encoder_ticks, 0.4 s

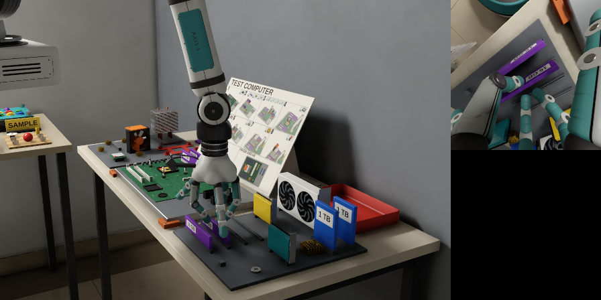R joints 36 59 107 1 14 -28, 430 -271 60, 0 0 -100, 99 -16 0, 22, tips 0 -19 147, 113 -36 129, 11 15 147, -11 15 147, -111 -36 131. Torso joints 862. Base. Camera -219 -1173 555, 58 76 -29, 80 -60 0
2462,2722,3265,2062,2203,1725,22,0,-19,147,113,-36,129,11,15,147,-11,15,147,-111,-36,131,862,0,0,2048

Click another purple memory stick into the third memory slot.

2464,2741,3255,2066,2193,1719,0,0,-9,147,112,-36,130,6,9,147,-6,8,147,-113,-36,129,862,0,0,2048
